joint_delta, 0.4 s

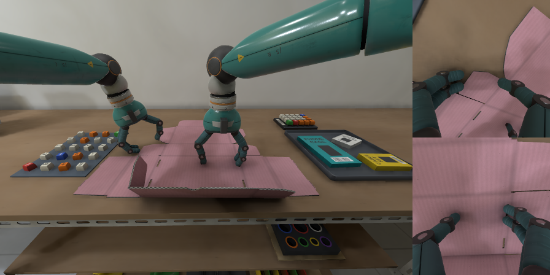R joints 85 21 -84 53 -92 75 -41, 548 -39 19, 1 -1 -100, 1 -100 1, 77, tips 0 -47 145, 12 47 146, -12 47 147. L joints 73 32 -60 39 -96 68 -39, 638 193 14, 14 -23 -96, 55 -79 27, 56, tips 0 36 135, 12 -36 135, -12 -37 135. Torso joints 486. Base. Head 0 28. Camera 197 0 272, 88 0 -47, 0 -100 0

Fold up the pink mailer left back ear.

R493490492488492491496511t500492500i500500500m500506501 L508504502506501506506497t500500500i500500501m500506499 T499 B500500500
